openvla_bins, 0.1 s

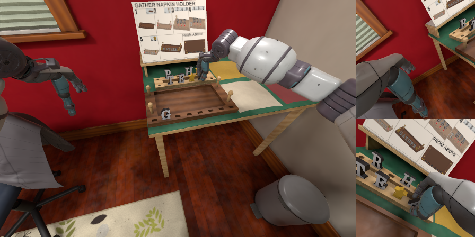R 144 -260 777, -1 62 79, -24 -76 60, 27, tips 22 34 153, 30 82 154, 6 82 154. L -397 -78 504, 0 67 75, 23 73 -65, 119, tips 22 14 152, 30 -130 154, 6 -130 154. Base. Camera 459, 0 -67 -75

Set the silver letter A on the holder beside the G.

128 128 128 128 128 128 41 128 130 128 128 124 128 128 125 128 128 128 128 128 128 128 255 128 128 128 128 128 128 128 128 128 128 128 128
